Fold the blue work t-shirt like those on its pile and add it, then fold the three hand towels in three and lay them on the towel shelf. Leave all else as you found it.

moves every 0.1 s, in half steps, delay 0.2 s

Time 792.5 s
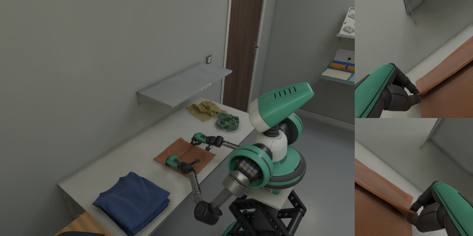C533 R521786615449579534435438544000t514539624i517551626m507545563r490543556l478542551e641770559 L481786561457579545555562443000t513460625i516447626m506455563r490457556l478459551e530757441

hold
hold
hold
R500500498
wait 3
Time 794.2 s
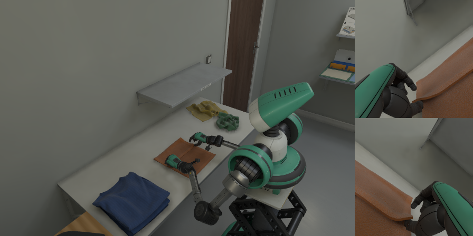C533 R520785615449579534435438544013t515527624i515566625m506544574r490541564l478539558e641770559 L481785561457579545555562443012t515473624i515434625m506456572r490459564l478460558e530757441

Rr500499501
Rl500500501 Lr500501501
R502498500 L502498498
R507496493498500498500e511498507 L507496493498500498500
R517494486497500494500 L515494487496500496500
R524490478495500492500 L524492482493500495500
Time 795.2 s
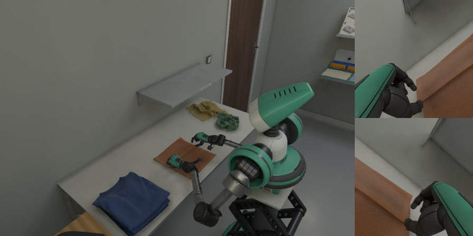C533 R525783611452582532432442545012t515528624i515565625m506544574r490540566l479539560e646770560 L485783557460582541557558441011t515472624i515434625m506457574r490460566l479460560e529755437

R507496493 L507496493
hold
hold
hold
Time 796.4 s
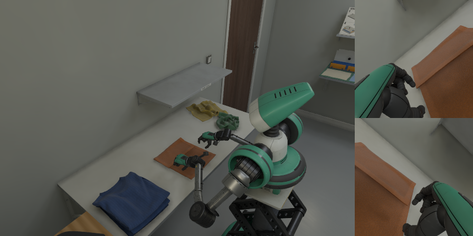C533 R540778599473594519423467554027t515518624i515576625m506544574r490540566l479539560e650770561 L499778547477595523567532433027t515482624i515424625m506456574r490460566l479460560e524749433

R538510471484500477500 L538510473480500480500
R534512473486502479500 L534512475482500481500
R530514475486502481500 L530514477485498485500
R524514478489502485500 L526514482487498487500e496498504
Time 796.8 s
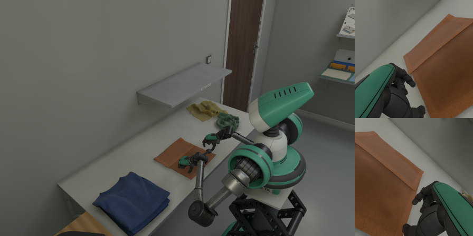C533 R548780592489599508419487557028t515517624i515576625m506544574r490540566l479539560e651769562 L508780540491599509571513431027t515483624i515424625m506456574r490460566l479460560e523748434

R520514482491500487500 L521512486489500489500
L511508493493500493500
R504502498498500496500
hold
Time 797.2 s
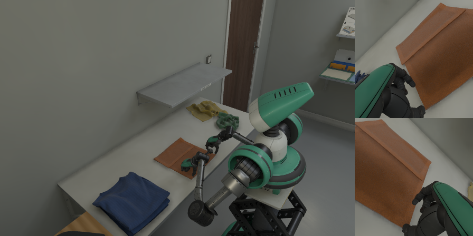C533 R554783588499600501419499558028t515517624i515576625m506544574r490540566l479539560e651770561 L513783536499600501572501431027t515483624i515424625m506456574r490460566l479460560e522748434

L500498500
R500500500 L500500500
R500506500 L502504500
R502512500 L502512502
R502518500 L504518504
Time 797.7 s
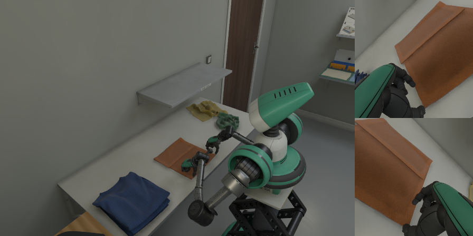C533 R554783588500600500419500558028t515517624i515576625m506544574r490540566l479539560e650770561 L513783536500600500572500431027t515483624i515424625m506456574r490460566l479460560e522748434

R502520502 L505520506
R502522502 L505522506
R502522502 L506522503
R502520500 L506520503
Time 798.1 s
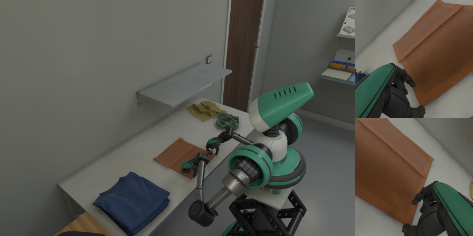C533 R554786588500600500419500558028t515517624i515576625m506544574r490540566l479539560e652770561 L514786537500600500572500431027t515483624i515424625m506456574r490460566l479460560e523749435

R502516500 L504516502
hold
R502506500
Ri499500500 Li500500501
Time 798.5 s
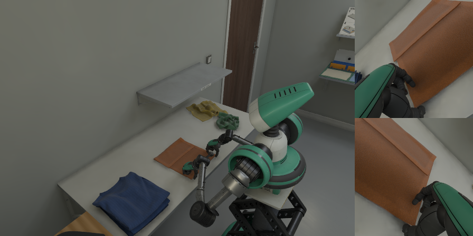C533 R554790588500600500419499559028t515517624i515576625m506544574r490540566l479539560e654770560 L515790538500600500572500431027t515483624i515424625m506456574r490460566l479460560e525750435

Ri499499500
Rt500503500i500498500 Lt500497500i500502500
R500506502t500505500i500496500 L498504502t500495500i500505500
Rt500505500 L496504502i500506500
R498506502t500504500i500496500 Lt500496500
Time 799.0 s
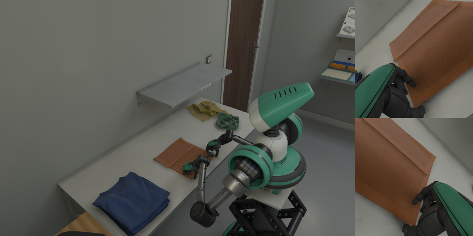C533 R554790588499600501419499558028t515518624i515576625m506544574r490540566l479539560e654770560 L515790538500600501572500431027t515482624i515424625m506456574r490460566l479460560e525750435

Rt500504500i500496500 L498504502t500497500i501506500
R498506502t500504500i500496500 L498504502t500497500i501506500
Rt500504500 L498504502t500497500i501506500
R498506502t500504500i500496500 L498504502t500496500i500506500
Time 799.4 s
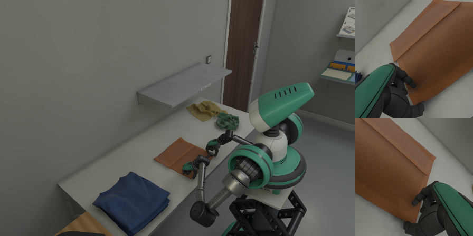C533 R554790589499600501419499559021t515523624i515574625m506544574r490540566l479539560e653770560 L514790538500600501572501431020t515477624i515428626m506456574r490460566l479460560e524750435

Rt500504500 Lt500496500i500506500
R498506502t500504500i500496500 L498506502t499496500i500507500
Rt500504500 Lt500496500i501507499
Rt500504500i500497500 L498506500t500496500i501508499
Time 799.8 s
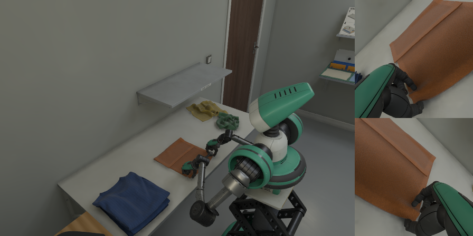C533 R553790589499600501419499559015t515528624i515571625m506543574r490540566l479539560e653770560 L514790539500600501572501431013t515473624i515434626m506456574r490460566l479460560e524751436

R498506502t500504500i500496500 L498506500t500496500i501507500
Rt500504500 Lt500496500
R498506502t500505500 L500506502t500495500i501506500
Ri500496500 L498506502t500494500i501508499
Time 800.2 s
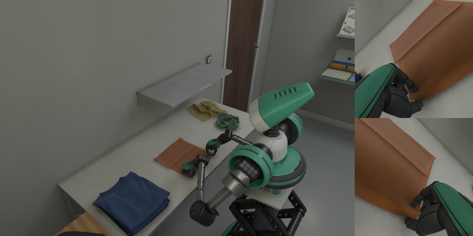C533 R553790589499600501419499559009t516532625i515569625m506543574r490540566l479539560e652770560 L513790539500600501572501431006t515469624i516441626m506456574r490460566l479460560e524751436

R498508500t499505500 Lt500493500i501508499
R498508502t500505500 L498506502t500492499i500503499
Rt500505499i500496500 Li500501499
Rt500505500 Lt502487496i502511496m500500499l500500499
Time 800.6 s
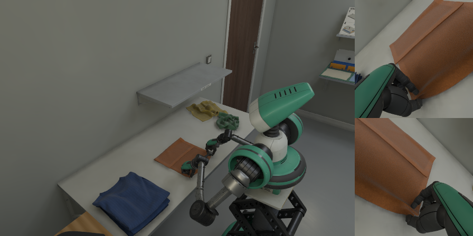C533 R552790590499600501419499559003t516537625i515566625m506543574r490540566l479539560e652770560 L513790540500600501572501431002t514467625i516445626m506456574r490460566l479460560e524751437

Rt500506499i500496500 L500506500t503479492i504519492m500500497r500500497l500500497
Ri500495500 Lt504472489i505526488
Rt500505500i500499500 Lm500500497r500500497
Lm500500497r500500497l501499498
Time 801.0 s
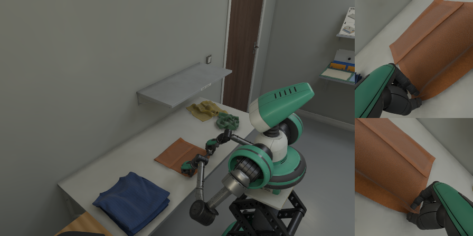C533 R552790590499600501419499558000t515542625i515564625m506543574r490540566l479539560e651770561 L513790540500600501572500431000t514465625i516448626m506456573r490460565l479460558e524751437

Ri500498499 Lm500500497l501499498
Rt501509496i502487497m500500499r500500499l500500499 Lm500500497r500500497l501499498
Rt501518493i503479494m501500497r500500497l500500497 Lm500500497r500500497l500500498
R500508500t502524489i504473490l501500497 Lm500500497l500500498
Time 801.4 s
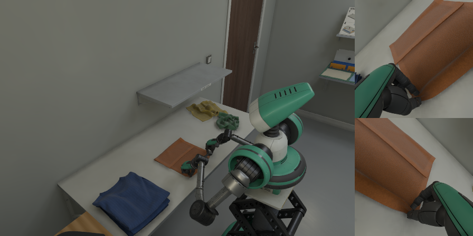C533 R552790590499600501419499558000t515545625i515564626m506544574r490540566l479539560e651770561 L513790540500600501572501431000t514464625i516448626m506456569r490460561l479460555e524751437

R498502502i504475490m500500497r500500497 L498500500m500500497r500499498l500500498
R496496502i502475490m500500497r500500497l501501498 L494492503m500500497l500499498
R492488505m500500497l500500498 L491486507m500499498r499499498
R491480507t501524489m500500497r500500497l500500498 L489480507r499499499
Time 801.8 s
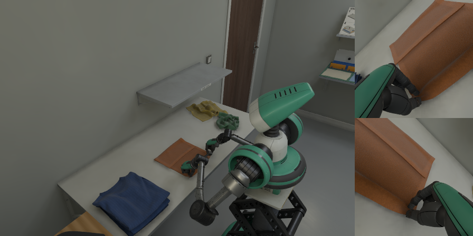C533 R552790590499600501419499559000t518545625i524559626m507544571r490540563l479539557e651770561 L513790540500600500572500431000t514464625i517448626m506456565r491460558l479459553e524751437

R489476509t504525490m500500497r500500497l500500498 L489476507m500499499
R487474509i504476490m500500497l500501498 L489474509r500498499l500500499
R487474511m500500497r500501498l500501498 L487472511
R485472513m500500497l500501498 L485472511
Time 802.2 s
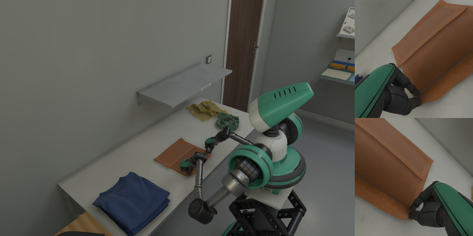C533 R550786592500600500419500559000t512545625i516559626m506544567r490540559l479540554e648769562 L511786541500600500572500431000t514464625i517448626m506455563r490459557l478459552e523750439

R485472513t506525489m500500497r500501498 L483472512
R483470516r499501499 L481472514
R481468516l500501499 L479470516498500500500
R478468518498500498500r499502499 L477468516498500498500
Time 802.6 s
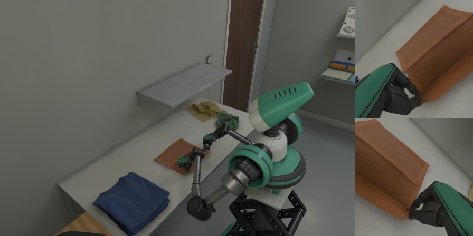C533 R547781594500600500419500558000t512545625i516560626m506545565r491541557l478541552e643768565 L507780544500600500572500431000t514464625i517448626m506455563r490457556l478459551e521749442

R476468518 L476468518
R476468520498500498500m500500499 L476468518498500498500
R476468520 L474468520
R474470520498500498500 L472468521498500498500e485482529
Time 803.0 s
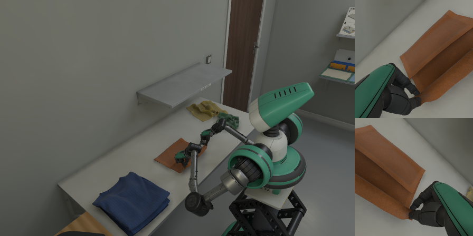C533 R542774598501600499419501558000t512545625i516559626m506545564r490542556l478542551e635766569 L503774547501600499572498431000t514464625i517448626m506455563r490457556l478459551e519747447

R472472523 L470470523e485480529
R468470525500500496500 L470470525498500498500
R466470527498500496500e463468533 L468472525498500498500
R466472527e469462541 L464474525498500498500
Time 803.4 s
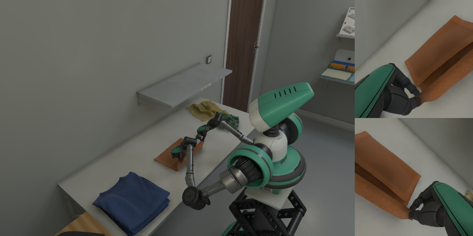C533 R537768602502600498419503558000t512545625i516559626m506545564r490543556l478542551e627762572 L497768551503600498572496431000t514464625i517448626m506455563r490457556l478459551e516744454

R466480529498502498500e471466533 L462480525498500498500
R468486527 L468484525498500498500
R479492516500500498500 L479492516
hold
